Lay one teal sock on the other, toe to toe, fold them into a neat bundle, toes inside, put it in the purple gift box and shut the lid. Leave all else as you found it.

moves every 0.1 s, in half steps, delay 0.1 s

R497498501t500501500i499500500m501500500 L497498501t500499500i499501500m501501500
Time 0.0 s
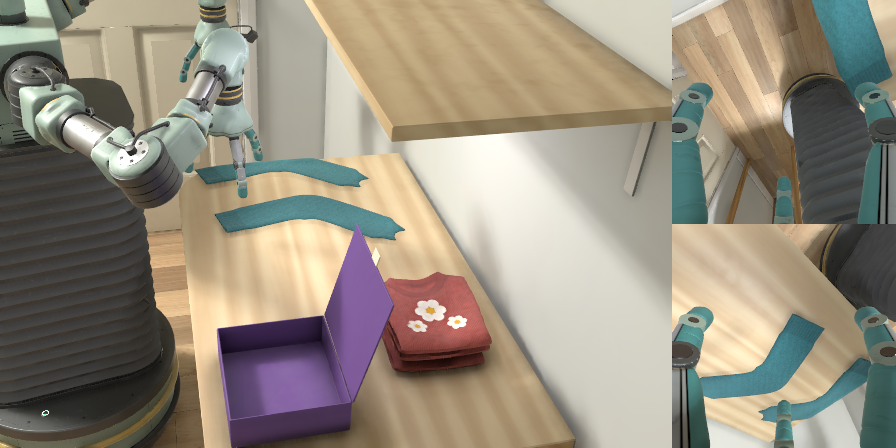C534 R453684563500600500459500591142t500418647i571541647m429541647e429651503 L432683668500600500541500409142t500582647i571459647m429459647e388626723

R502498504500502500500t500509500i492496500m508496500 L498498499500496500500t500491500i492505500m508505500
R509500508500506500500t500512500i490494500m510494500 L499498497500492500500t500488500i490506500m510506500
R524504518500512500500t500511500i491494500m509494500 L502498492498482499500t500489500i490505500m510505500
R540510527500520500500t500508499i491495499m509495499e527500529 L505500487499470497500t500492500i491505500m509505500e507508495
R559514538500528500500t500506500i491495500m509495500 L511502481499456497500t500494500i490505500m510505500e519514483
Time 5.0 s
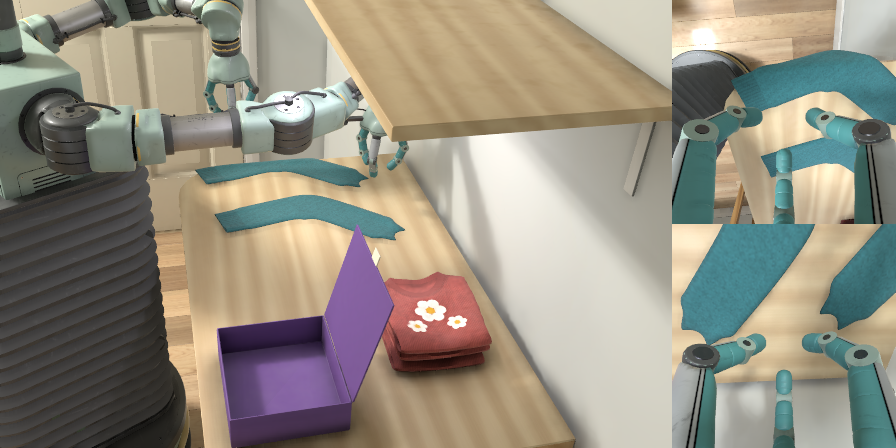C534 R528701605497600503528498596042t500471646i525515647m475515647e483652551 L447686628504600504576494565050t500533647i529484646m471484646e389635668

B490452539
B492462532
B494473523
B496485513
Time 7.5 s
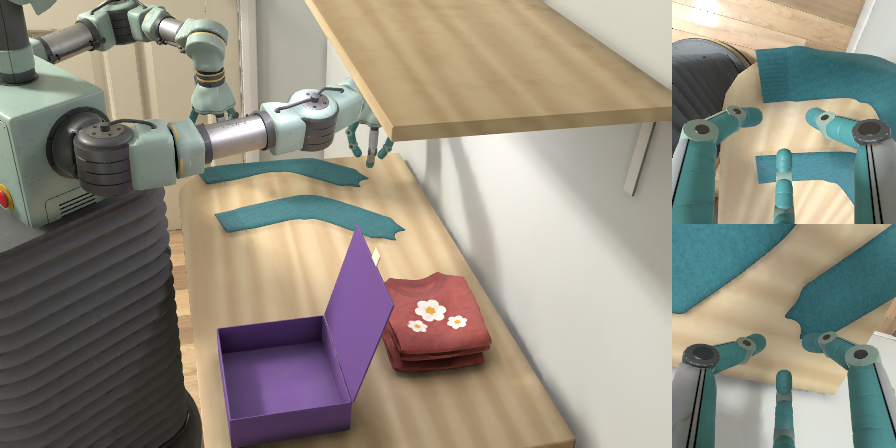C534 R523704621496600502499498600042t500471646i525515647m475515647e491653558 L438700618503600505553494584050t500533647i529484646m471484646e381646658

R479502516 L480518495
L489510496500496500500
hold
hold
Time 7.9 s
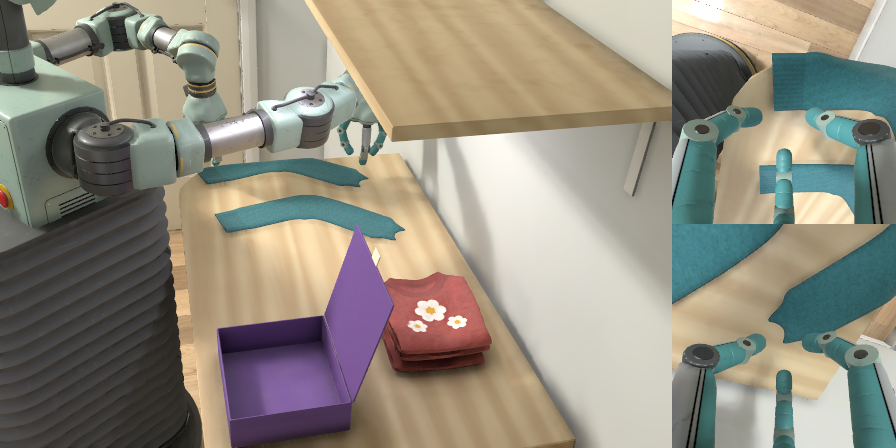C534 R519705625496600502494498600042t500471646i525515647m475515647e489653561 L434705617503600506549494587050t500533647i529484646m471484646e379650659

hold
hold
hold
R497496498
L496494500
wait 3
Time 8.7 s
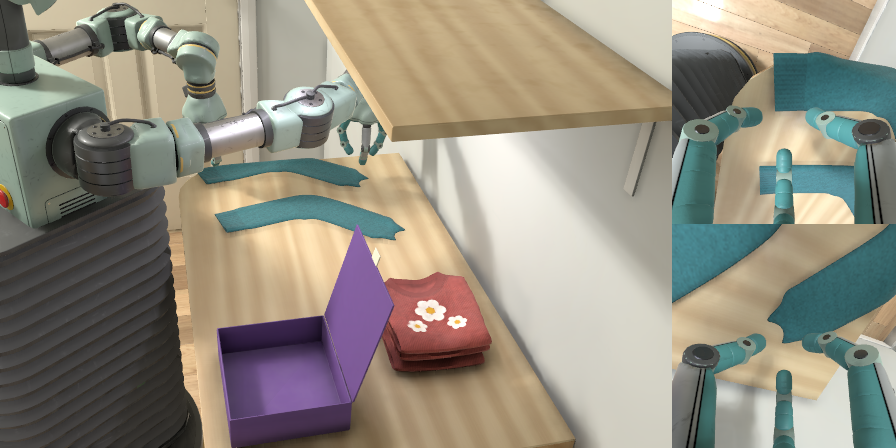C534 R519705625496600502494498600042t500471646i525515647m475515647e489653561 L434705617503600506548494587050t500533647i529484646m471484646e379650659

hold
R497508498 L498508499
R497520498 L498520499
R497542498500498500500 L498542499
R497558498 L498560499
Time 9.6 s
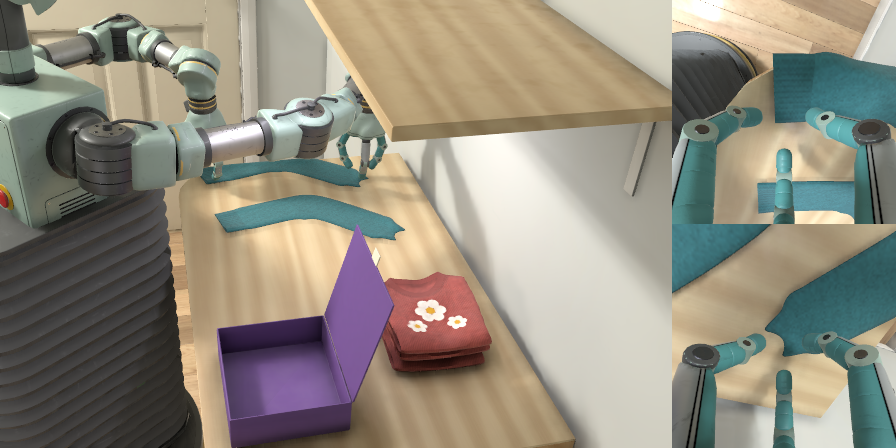C534 R519715625496600502493498600042t500471646i525515647m475515647e489660561 L434715617503600505549494587050t500533647i529484646m471484646e379657659

R497530498 L498530499
R497520498 L497520501
L497512501
R495510497
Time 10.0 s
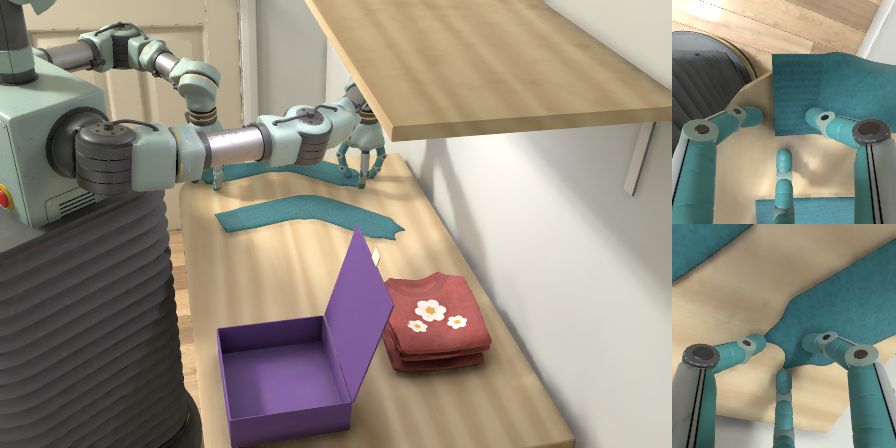C534 R520721625496600502493497600042t500471646i525515647m475514646e488663561 L434721617503600506549494587050t500533647i529484646m471484646e379661659

hold
L497506501500500500500i500499501
Lm500499501
hold
Rt500503501i496498500m502499501 Lt500496500i497501501m503501501
R494506499t500504501i496497500m503498501 L499502502t500495500m504501501
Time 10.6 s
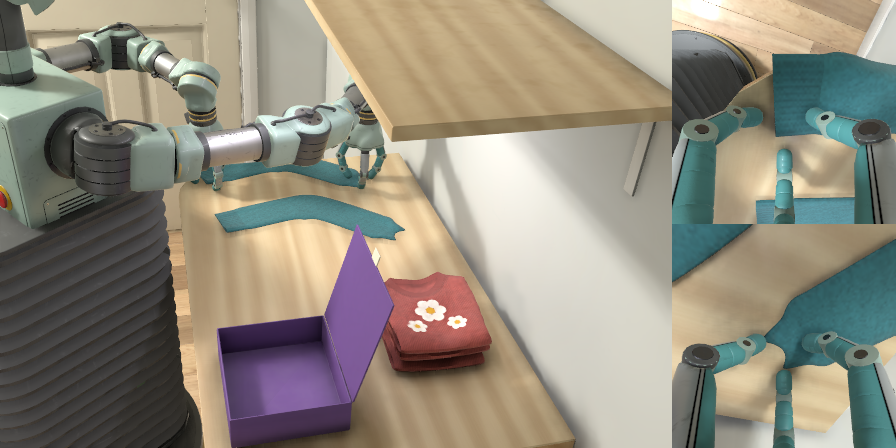C534 R520721625497600503493497600042t500471646i525515647m475514646e488663561 L434721617503600505549494587050t500533647i529484646m471484646e379661659

R491502499i496497500 L501500505t500495500i496502500
R487502502t500506500i496497500m504498500 L502500508t500495500i495502500m505502500
R486502504t500506499i495497500m504498500 L504500509t500495500i495502500m505503500
R486502504t500506499m504498500 L501500510t500495500i496502500
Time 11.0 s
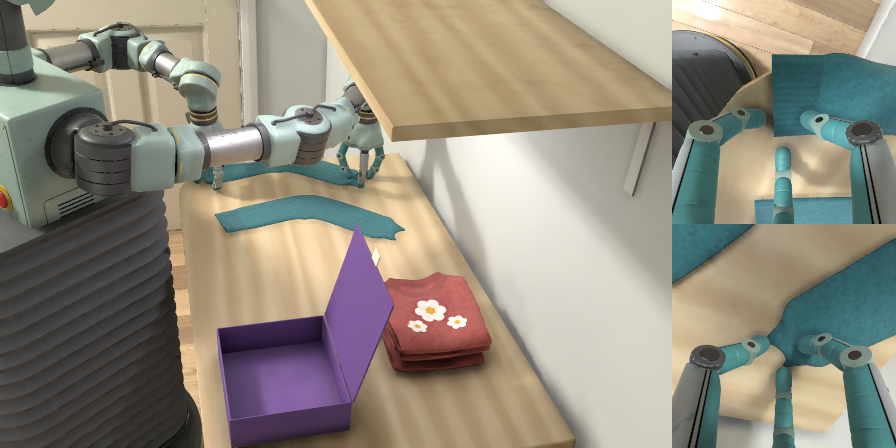C534 R519721625497600502493498600032t500476647i521512647m479512646e488663561 L434721617503600505549494587041t500527647i525486646m475484647e379661659

R486502501t500505500i495498500m504498501 L502500508t500495500i496503500m504503500
R486502501t500504500i495498500 L502500508t500495500i496503500m504503500
R486502501t500504500i496498500m504498500 L502500508t500495500i496503500m504503500
R487502502t500505500i496498500m504498500 L502500508t500495500i496502500m504503500
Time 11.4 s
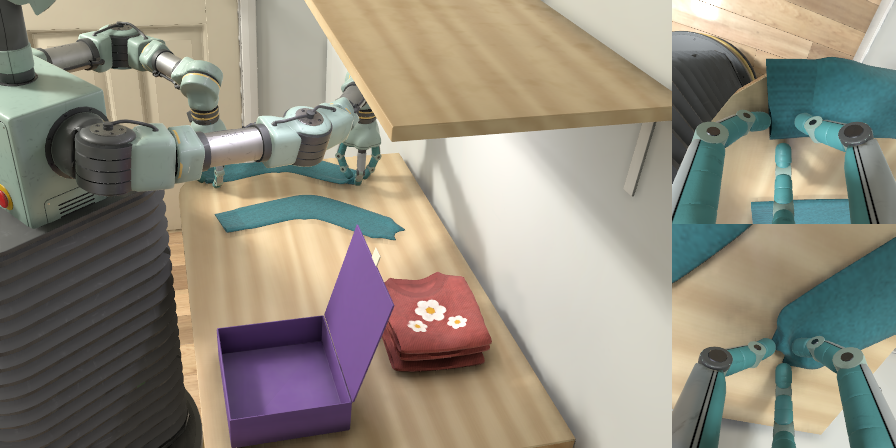C534 R518721626497600502493497600020t500482647i515508646m483509646e488663561 L435721618503600505549494587029t500520647i520488646m479487646e378661659

R487502502t500505500i496498500m504498500 L502500508t500495500i496502500m504503500
R487502502t500505500i496498500m503499500 L502500508t500495500i496502500m504503500
R487502502t500505500i496498500m504499500 L502500508t500495500i496503500m504503500
R487502502t500505500i496498501m504499501 L502500508t500495500i496503500m504503500
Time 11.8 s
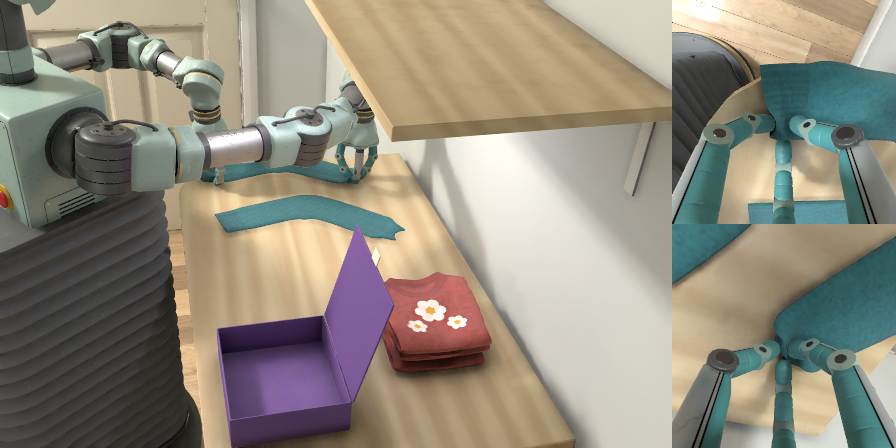C534 R516721627497600502493497600010t500487647i511506646m488507646e488664561 L435721620503600505549494587019t500515647i516490646m484490646e378660659

R487502502t500505500m503498501 L502500508t500495500i496503500m504503500
Rt500506499i496498500m504498500 L502500508t500495500i496503500m504503500
Rt500507499i495497500m505497500 L502500508t500495500i496503500m504503500
Rt500505499i498499500m505497500 L500500507t500495500i496503500m504503500
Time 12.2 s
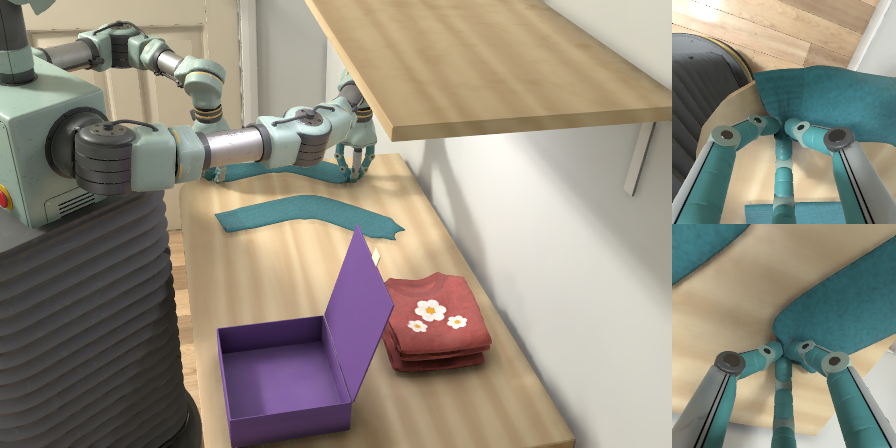C534 R515721627497600502493497600004t500490648i508505647m490505647e488664561 L436721621503600506549494587008t500509647i511493647m489493647e378660660

R494504499t500502498i499499499m506497499 Lt500495500i495503500m504503500
Rt500502498 Lm505503500
R494504499t500516492i482490489m516491489 Lt500499499i494504499m506504499
R494498499t500527484i469482476m528485476 L499498502i493505498m503502498
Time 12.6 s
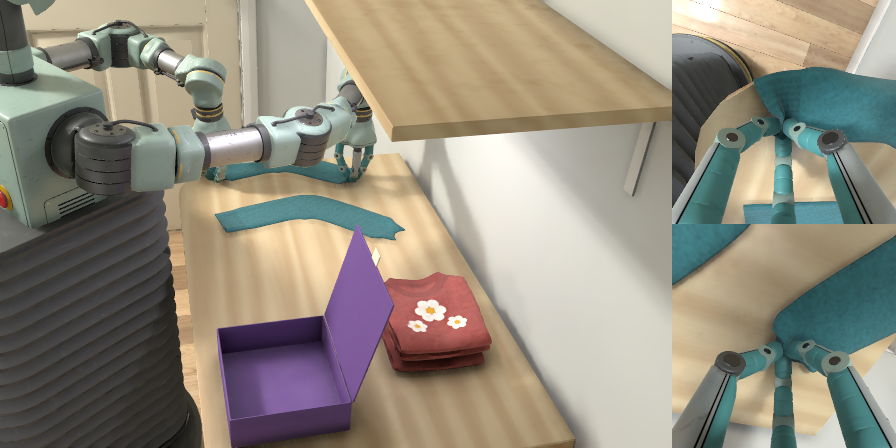C534 R515720627497600503493497600002t500490648i509505648m493503648e488664561 L436720622503600505549494587004t500507648i509493648m490493648e378660660

R494490499498500499500t500534476i461478462m536480463 L499490502497500501500i495504498m502502498
R495476497t500532476m536482465 L501476503496500502500t500484492i483511489m517511489
R494460499498500496500 L502458501495500501500t500473484i471518475m530518476
R493446496499500495500 L500446500494500503500t500466475i463522462m538523463
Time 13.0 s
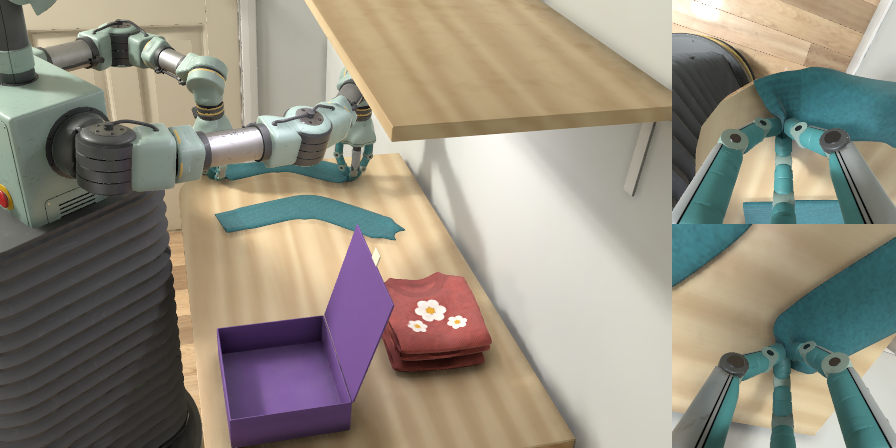C534 R515719627497600502493498600000t500494647i508506647m494501646e488663561 L437719622502600504549495587002t500507648i508494648m491494648e378660660

R492442498497500494500 L501444498494500503500
R493450496 L500452500494500503500
R494462499 L500462500
hold
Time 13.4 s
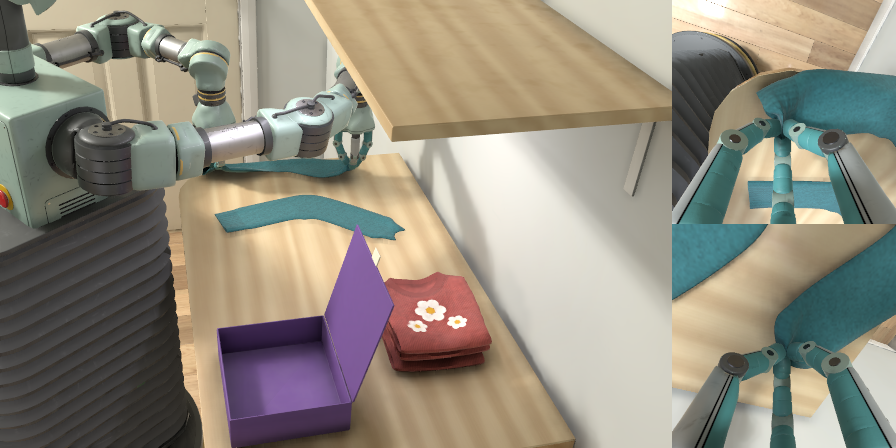C534 R514712627499600501493499600000t500494647i508506647m494501646e489658561 L437712622501600501549499587001t500506647i507494648m492494647e378655660

hold
R497492498
L498496499
hold
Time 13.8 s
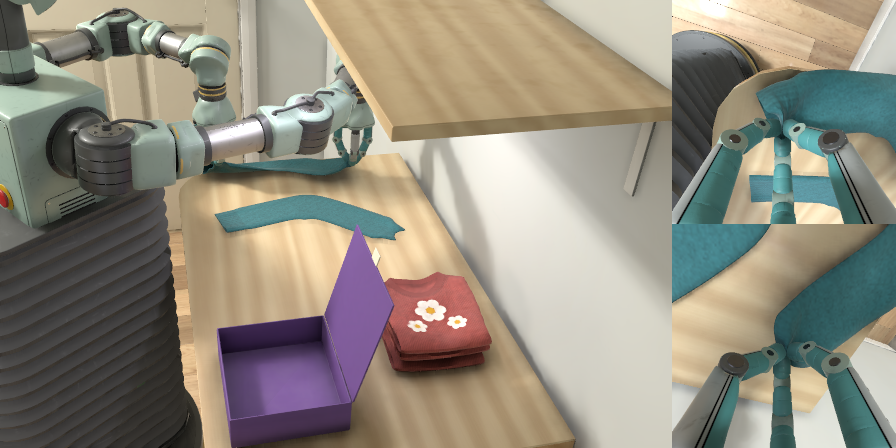C534 R514710627500600500493500600000t500494647i508506647m494501646e489657561 L437710622500600500549500587001t500506647i507494648m492494647e378653660

hold
hold
R497498498
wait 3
R502488492 L501488494
R506478485 L507476488
R514456471 L516456477
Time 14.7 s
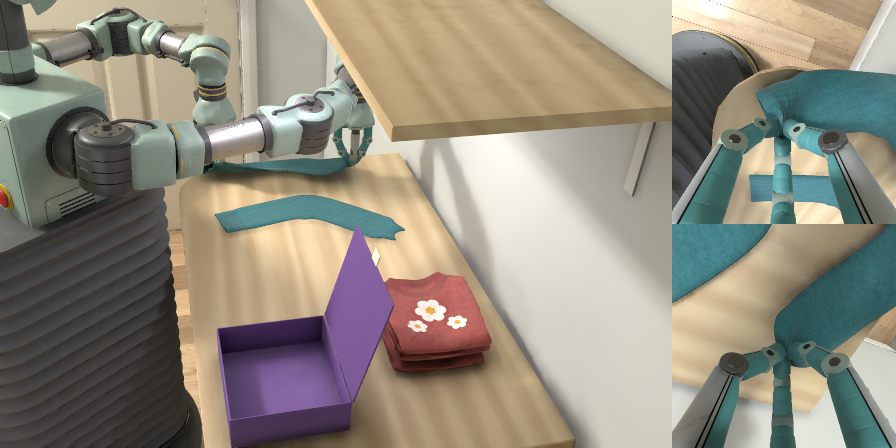C534 R514710627500600500493500600000t500494647i508506647m494501646e489657561 L437709622500600500549500587001t500506647i507494648m492494647e378653660

R520436461501502498500 L522436466500502500500e536466474
R527418449 L529420457
R532408440500504500500 L534408448
R536408433 L539408444500502500500
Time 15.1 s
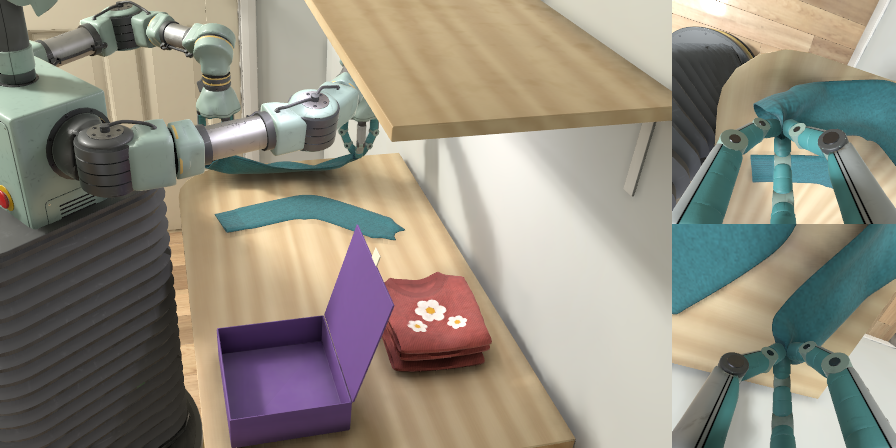C534 R518701621500600501494499600000t500494647i508506647m494501646e492653556 L441700617500600500550500587001t500506647i507494648m492494647e382648657

R539416428500504500500 L542416439500504500500
R545436422500504500500 L548438433
R551460416498506499500 L551460428500504500500
R549486415 L552488426500504500500
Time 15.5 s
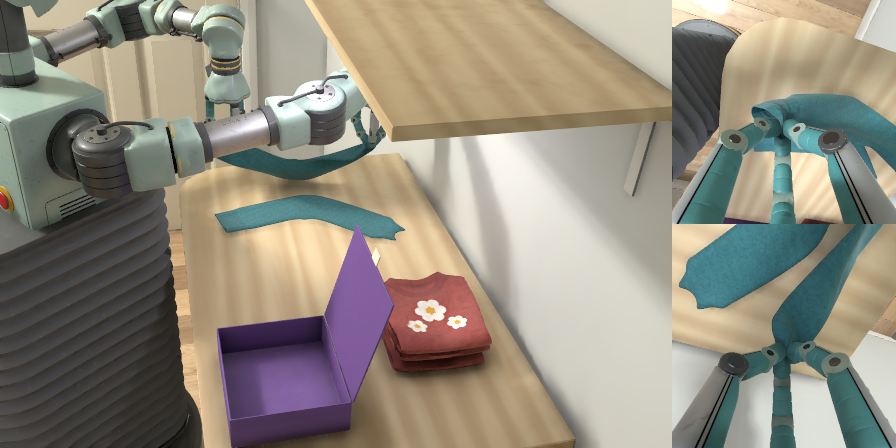C534 R525689610500600501496499600000t500494647i508506647m494501646e495645548 L448688608500600500551500586001t500506647i507494648m492494647e390639649

R547508418498504499500 L547508430
R534528429500504500500 L535528439498502499500
R522542441 L520544449497502498500
R510554450 L508556454491502495500
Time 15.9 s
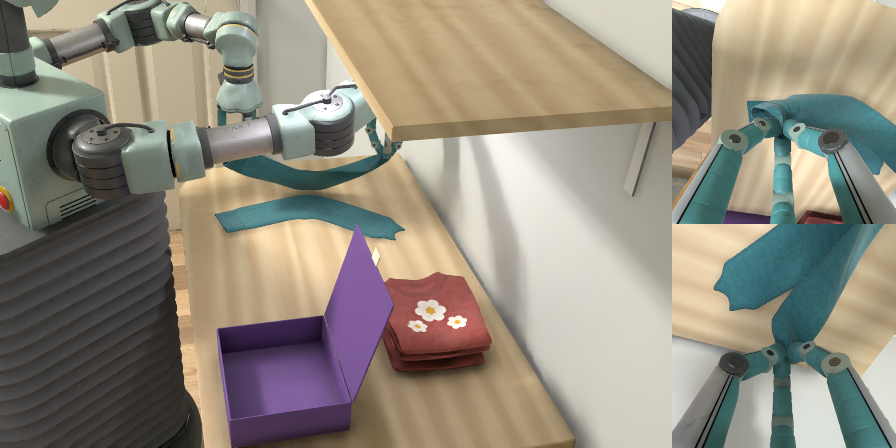C534 R532690598500600500499500600000t500494647i508506647m494501646e499644538 L455690597500600500552500585001t500506647i507494648m492494647e399638640

R502564453 L500564456488500493500
R498570451 L496570451483500490500
R497572445 L493572448481500489500
R496572442 L492572445478500490500e499600502
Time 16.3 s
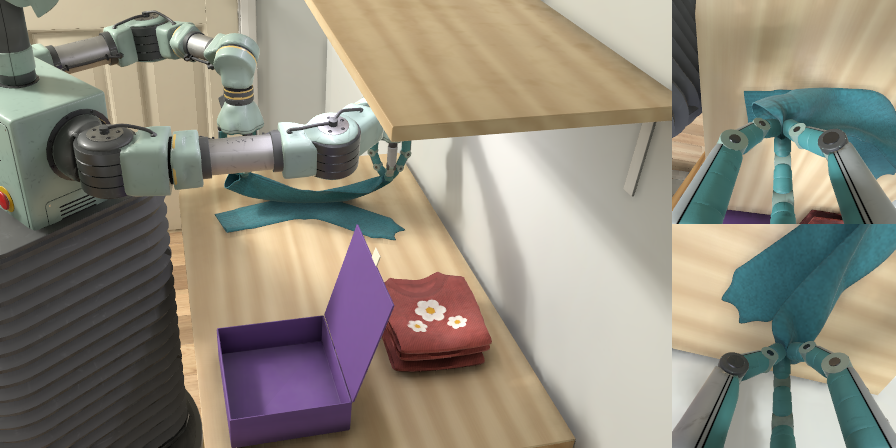C534 R533700591500600500499500600000t500494647i508506647m494501646e501651529 L456700590503600494553504585001t500506647i507494648m492494647e401647639

R496568442e506556446 L492570445480500491500e498598496
R497564445 L493566448483500493500e498590492
R498560448 L494562450488500493500
R498552455 L494554455491500495500
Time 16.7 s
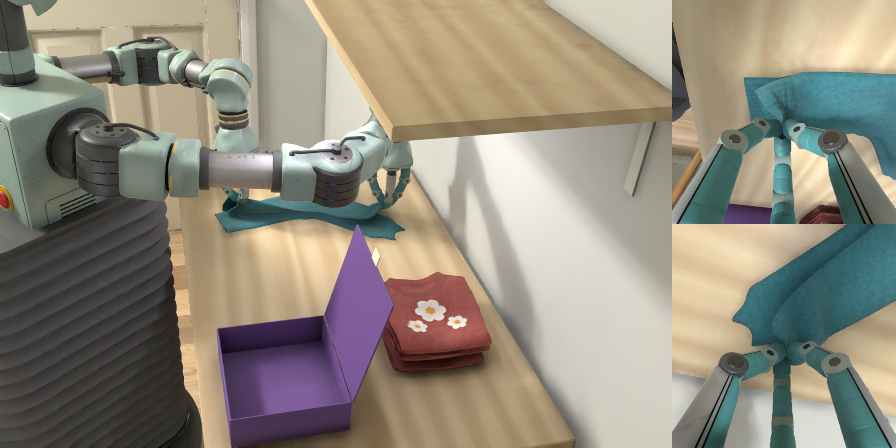C534 R533711582500600500499500600000t500494647i508506647m494501646e502659520 L455711582507598484553510584001t500506647i507494648m492494647e401661639

R497544461 L493544459
R498532471 L495532469
R497522477 L496522479
L497512489
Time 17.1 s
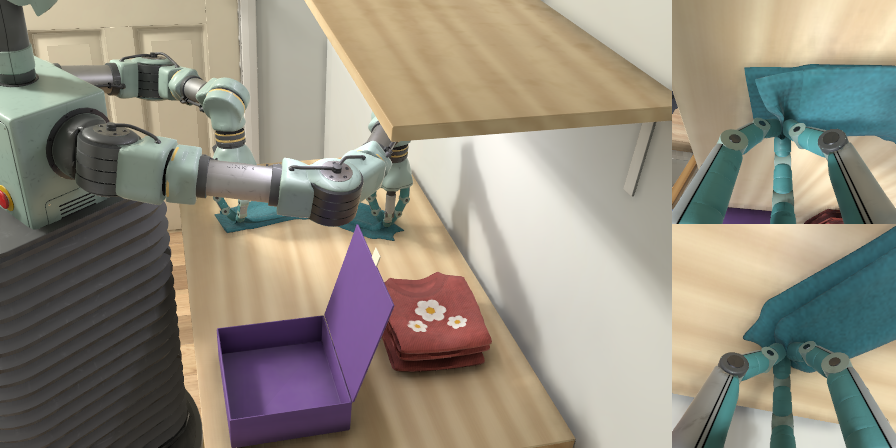C534 R533718577500600500499500600000t500494647i508506647m494501646e502664513 L455718575509598481553511584001t500506647i507494648m492494647e401670637

hold
hold
L497498498
hold
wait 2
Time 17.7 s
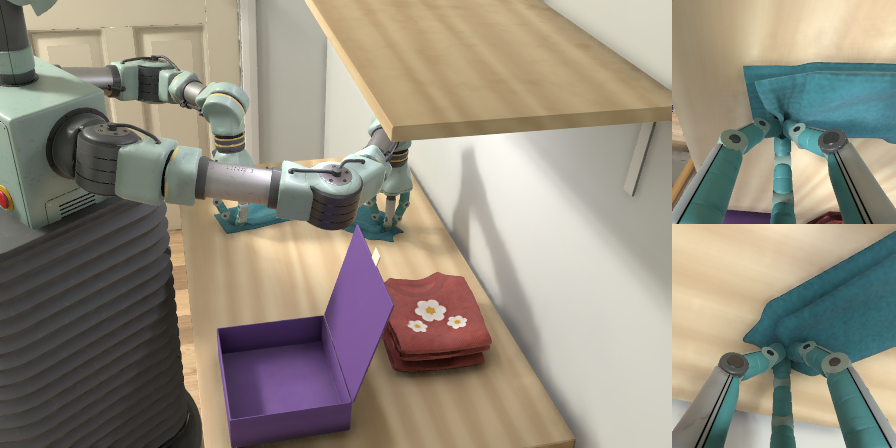C534 R533720575500600500499500600000t500494647i508506647m494501646e502665512 L455719574509598481553511584001t500506647i507494648m492494647e401671636

Rt500531477i463477464m535482466 Lt500469476i464523463m537523464
Rt500519486i473483477m524489479 Lt500481485i475517476m526517477
Rt500494496i499498494m499503495 Lt500506496i500502493m501502493
Rt500481499i518509499m480514500 Lt500521499i519491499m482491499
Rt500475500i522512500m476517502 Lt500527500i523488500m478488500
Rt500476502i523512502m477516503 Lt500524502i522488503m478488503
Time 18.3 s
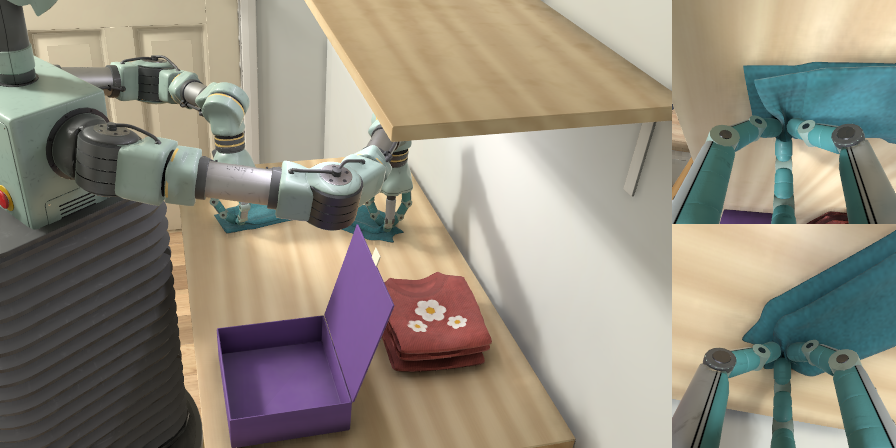C534 R533720575500600500499500600017t500483645i514509645m486507644e502665512 L455719574509598481553511584018t500518645i514492645m486492644e401671636

R498496499t500488501i511506501m490507501 Lt500511501i510494501m490494501
Rt500497501i503501501 Lt500502501m497498501
Rm501499500
L496498500i499500500
R498496499 L494496499t500499500
R501496498 L492496498
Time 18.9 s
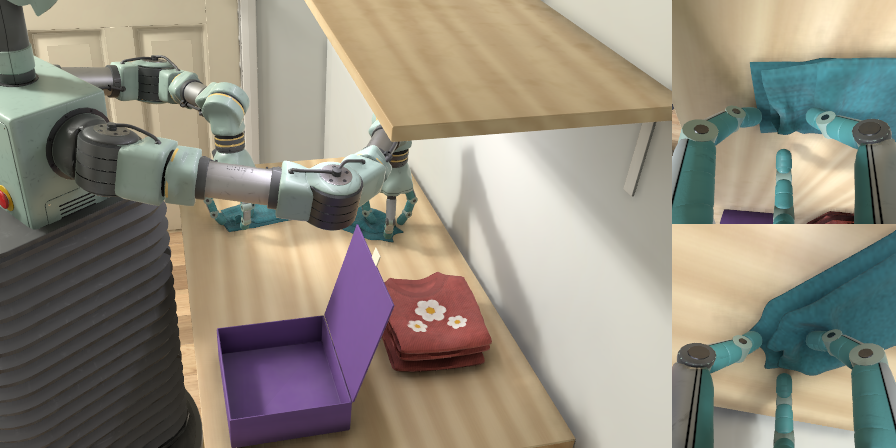C534 R533720575500600500499500600051t500467647i529517647m471517646e502665512 L455719574509598481553511584052t500533647i529483646m471483647e401671636

R502496497 L491496495502500501500
R506494494 L490494494505500503500
R508492493 L488492493507500504500
R512492491 L484490491510500506500
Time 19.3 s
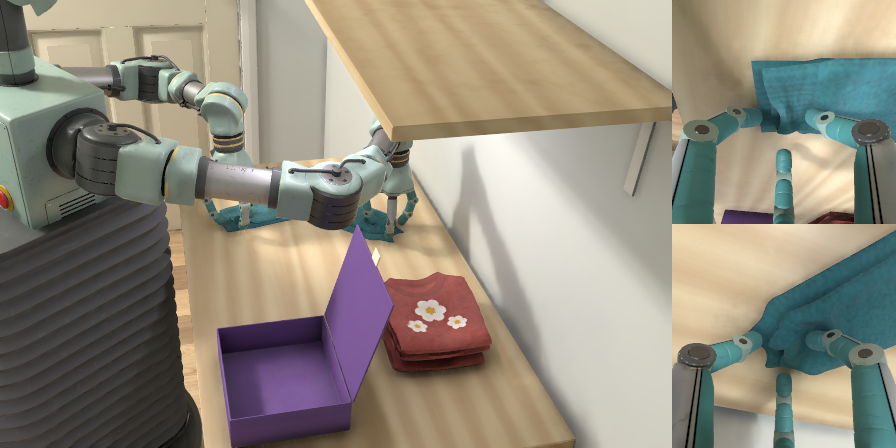C534 R533720575500600500499500600050t500467647i529517647m471517646e502665512 L454719574509598482553511584051t500533647i528483646m471483647e401671636

R515490490 L483490490511500504500
R515488490 L480486491513500505500
R515482490 L480484491513500505500
R512474491 L480476491
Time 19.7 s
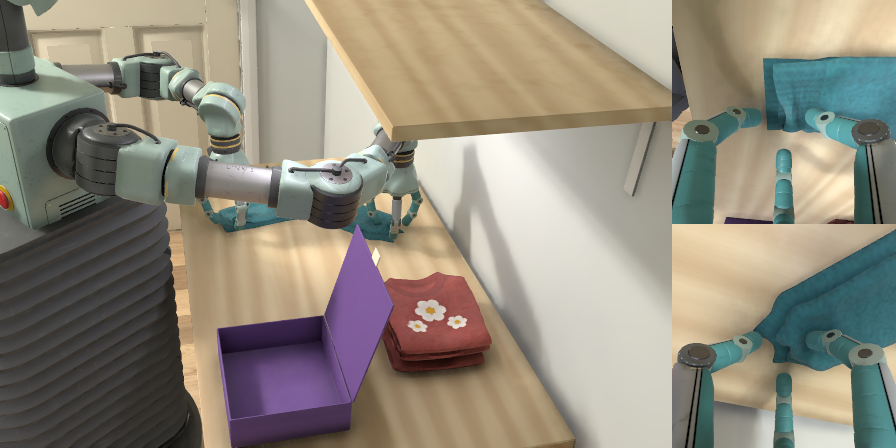C534 R536719574500600500499500600050t500467647i529516647m471517646e502664511 L452718573506599487553508585051t500533647i528483646m471483647e403667634

R509466492 L479468493507500504500
R505456496502500504500 L472462505505500503500
R498448499505500507500 L460458518
R491448504506500513500 L439460541503500502500
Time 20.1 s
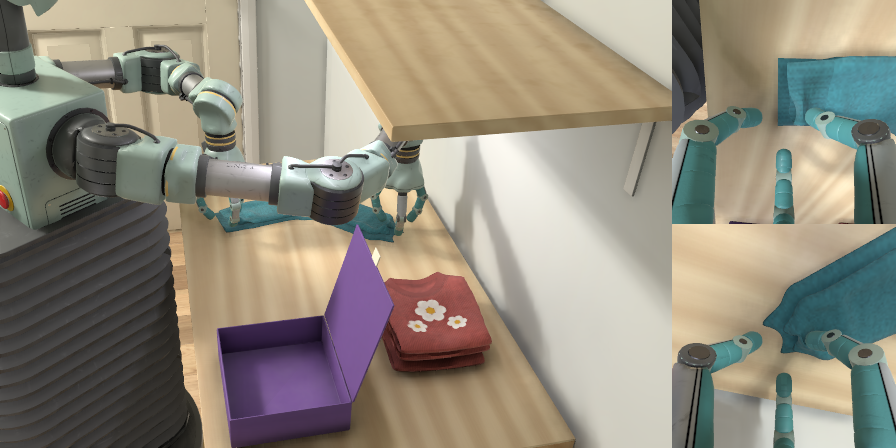C534 R538715572500600500499500600050t500467647i529516647m471517646e502661511 L449714572504600492553505585051t500533647i528483646m471483647e405663633

R487454506506500513500 L419462562505500503500
R488468505 L401464579505500503500
L391466590505500503500
L385468596507500504500e412480590
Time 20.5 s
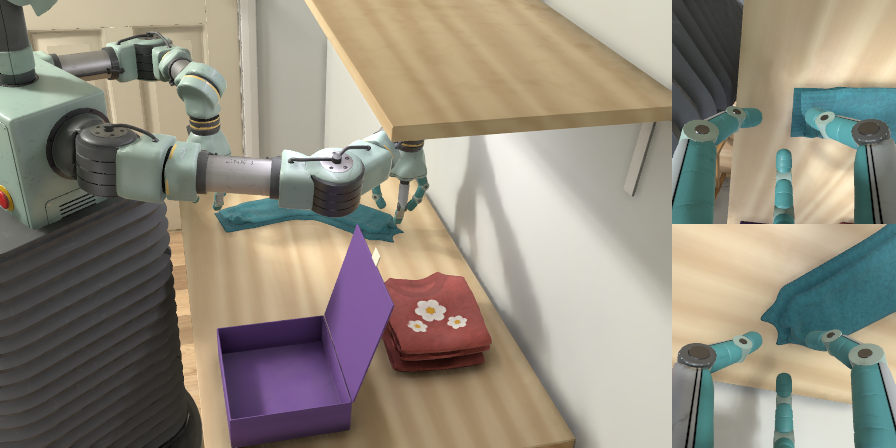C534 R537708573493600504499496600050t500467647i529516647m471517646e502658512 L439708580503600494553503585051t500533647i528483646m471483647e399658641

R497496501502500501500 L384468597507500504500
L389470593507500504500
R498496499 L398470585507500504500
L417478568
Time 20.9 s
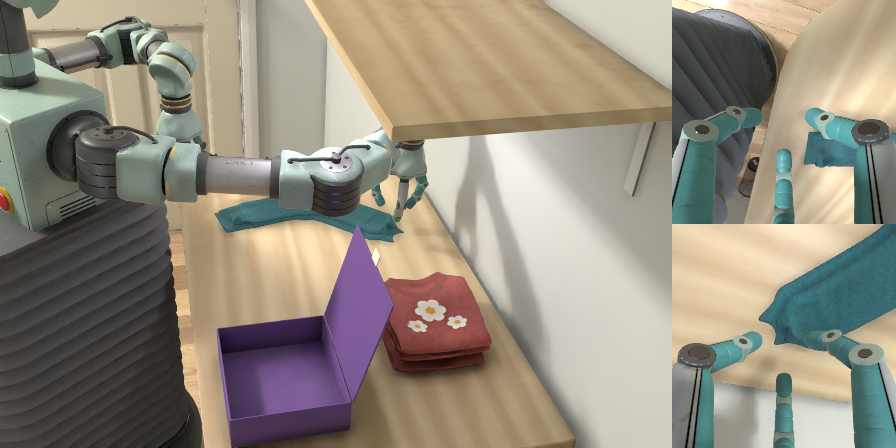C534 R537708573492600504499496600050t500467647i529516647m471517646e502658512 L422704595502600497553501585051t500533647i528483646m471483647e385655655

L439484550
L462490529
L480494514502500501500
hold
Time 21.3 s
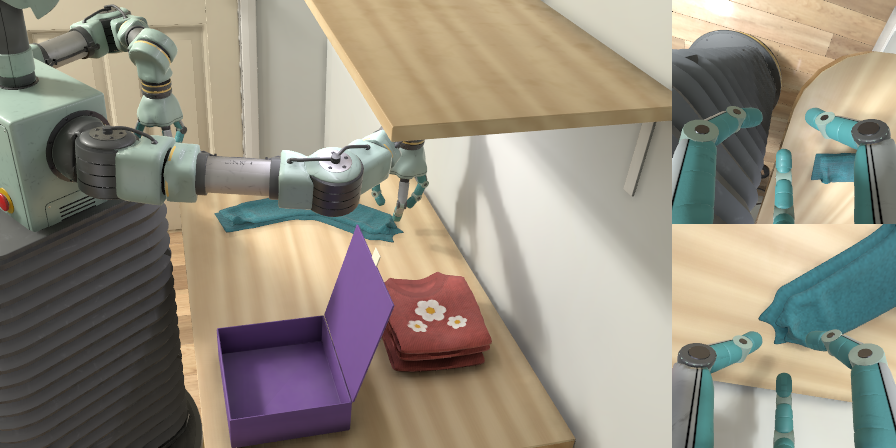C534 R537707573492600505499495600050t500467647i529516647m471517646e502658512 L412701604500600499553500585051t500533647i528483646m471483647e374652663

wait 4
R497496501
hold
hold
R494508499500504500500t500496500i503502500m497502501
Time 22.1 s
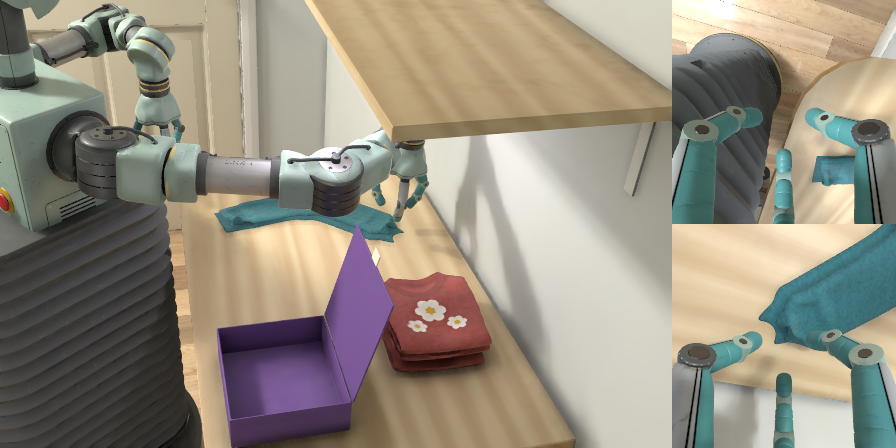C534 R537707573492600505499495600050t500467647i529516647m471517646e502658512 L411701605500600500553500585051t500533647i528483646m471483647e373652663

R491522495500508500500t500495500i504503500m495503501
R487544490500514500500
R486560488500516500500
R488562489500514500500
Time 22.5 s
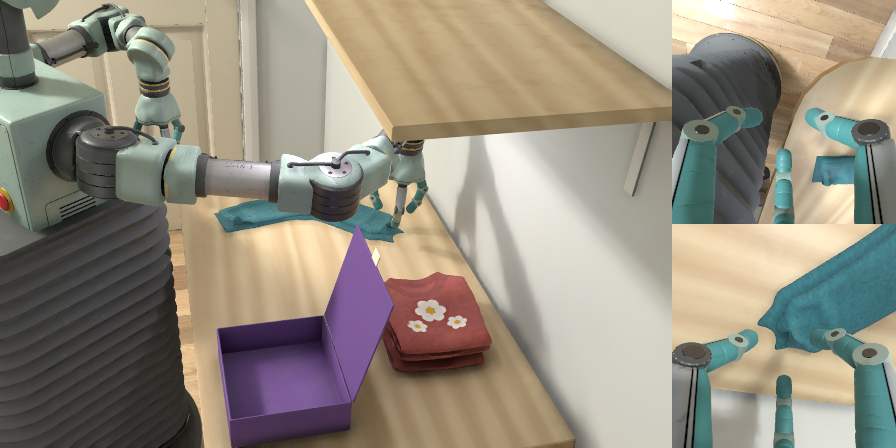C534 R536711573492600505503495600059t500462647i532519647m467519647e502660511 L411701605500600500553500585051t500533647i528483646m471483647e373652663

R491554492500510500500
R493540496
R496526500
R497514498
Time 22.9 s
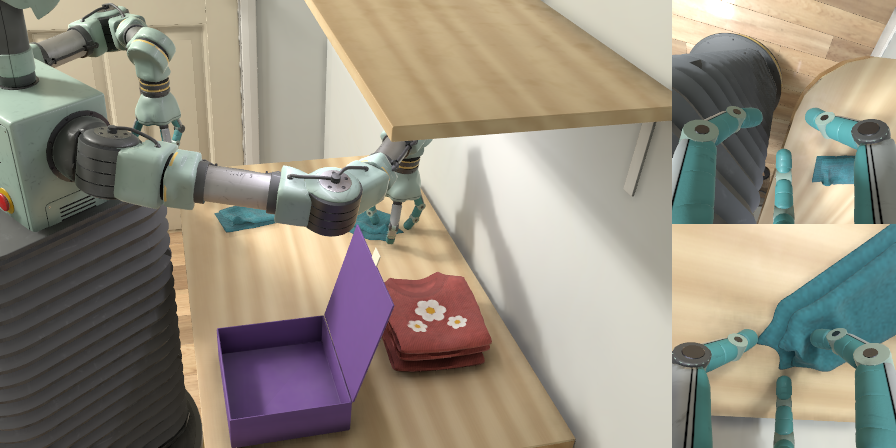C534 R535720572493600505509495599060t500462647i533519647m467519647e502666509 L411701605500600500553500585051t500533647i528483646m471483647e373652663

hold
R497506498
Rt500499500
hold
Rm499500500
Rt500504500i496497500m503498500
R495502501t500505500i495497500m504498500
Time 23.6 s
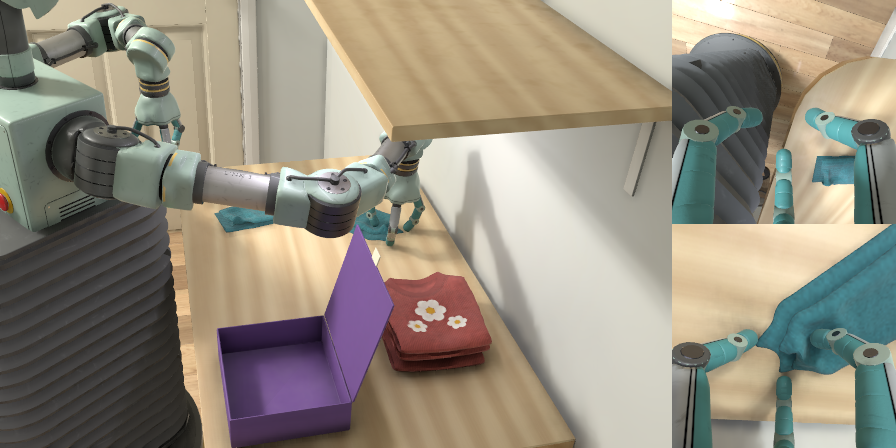C534 R535721572493600506509495599060t500462647i533519647m467519647e502667508 L411701605500600500553500585051t500533647i528483646m471483647e373652663

R492502502
R490500506t500505500i495497500m504497500
R488500505500500500500t500505500i495497499m504498500
R488500505t500505500i495497499m504498500
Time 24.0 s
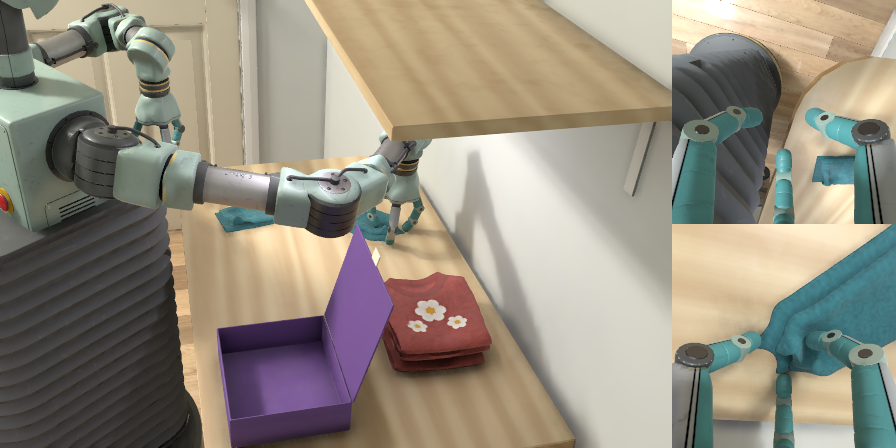C534 R534721572493600505509495599052t500466647i529517647m469517646e502667509 L411701605500600500553500585051t500533647i528483646m471483647e373652663

R488500505t500505500i495497500m504498500
R490500506t500505500m504498500
R490500506t500505500i496498500m504498500
R490502506t500505500i495497500m504498500
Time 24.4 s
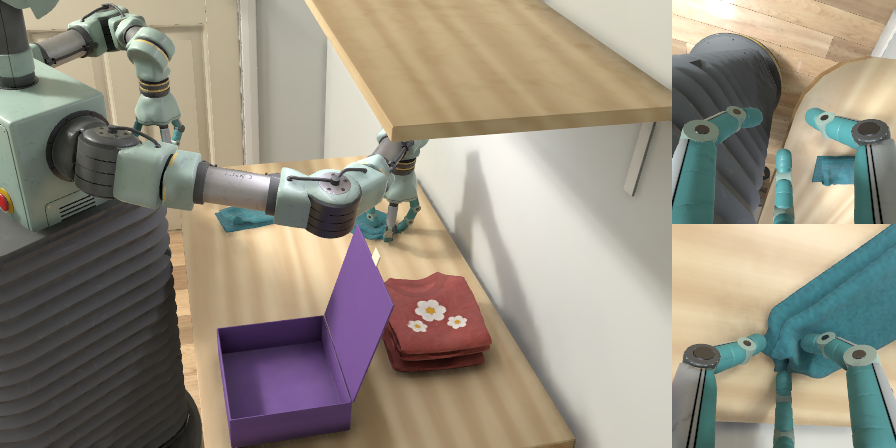C534 R533721573493600505509495599041t500472647i524514647m474515646e502667509 L411701605500600500553500585051t500533647i528483646m471483647e373652663

R488502505t500505500i495497500m504498500
R488502505t500505500m504498500
R488502505t500505500i495497500m504498500
R490502506t500505500i495497500m504498500
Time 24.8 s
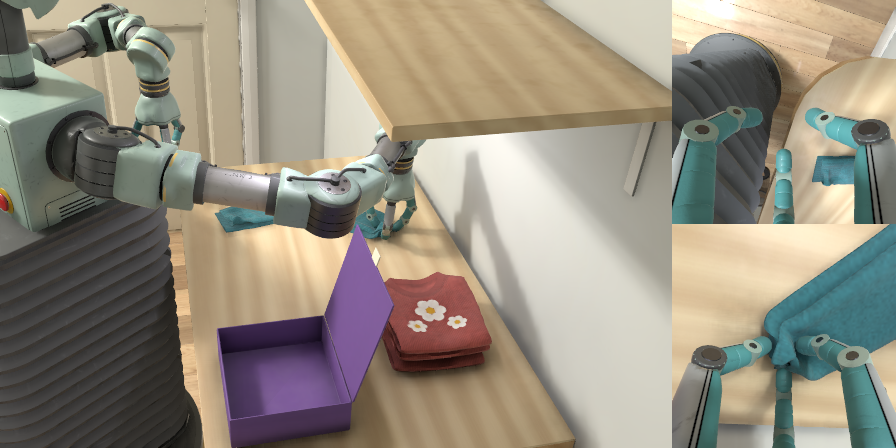C534 R532721574493600505509495599030t500478646i519511647m478512646e501667509 L411701605500600500553500585051t500533647i528483646m471483647e373652663

R490502506t500505500m504498500
R490502506t500505500i496497500m504498500
R490502506t500505500i496498500m504498500
R490502506t500505500i496498500m504498500
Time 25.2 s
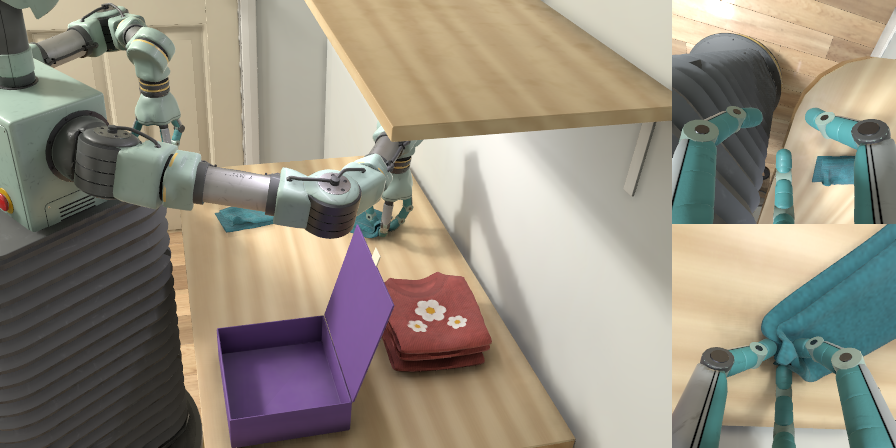C534 R531721574493600506509495599019t500484647i514508646m482510646e501667509 L411701605500600500553500585051t500533647i528483646m471483647e373652663

R488502505t500505500i496498500m504498500
R488502505t500505500i496498500m504497500
R488502505t500506500m505497500
R490504506t500507499i496498500m505497499
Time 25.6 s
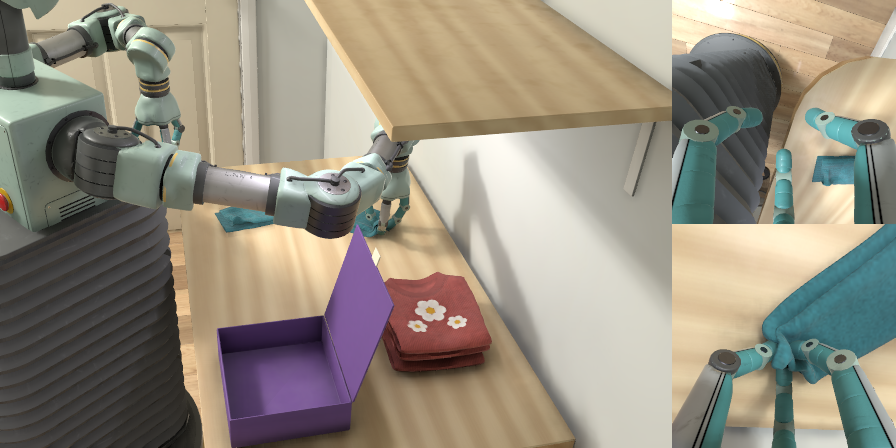C534 R530721575493600506509495599012t500487647i511506646m485508647e501667509 L411701605500600500553500585051t500533647i528483646m471483647e373652663

R490504506t500502499i496497500m506497499 L497498501
Ri500499500m507496499
hold
R493498500t500505498i498498499m504498498
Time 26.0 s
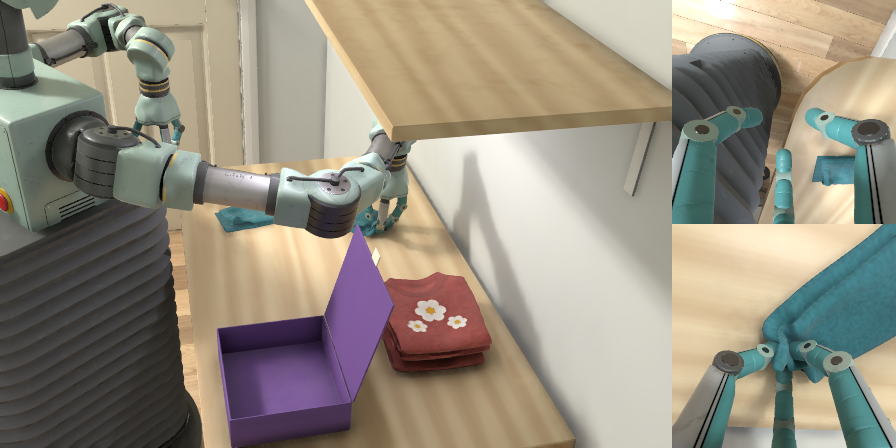C534 R529720576493600506509495599009t500488648i509506647m488507648e501667510 L411701605500600500553500585051t500533647i528483646m471483647e373652663

R491492499498496499500t500516492i483490490m517490489
R488478500498494496500t500527484i470483477m530483476
R485462503496492495500t500533476i463479465m537479464
R482448503495490493500m536480466
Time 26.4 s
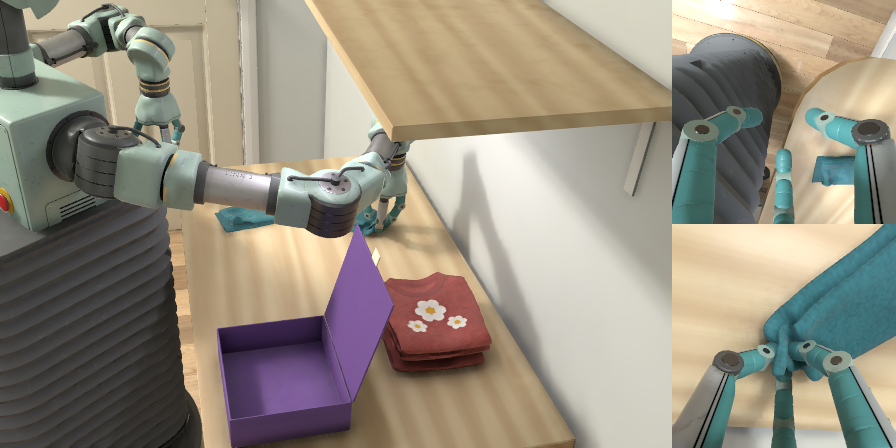C534 R529720576494600505508496600005t500490647i508505646m490506647e502667510 L411701605500600500553500585051t500533647i528483646m471483647e373652663

R482444503495490493500t500531477i465479466m535480466
R485452503495490493500
R490462501
R493476500498496496500
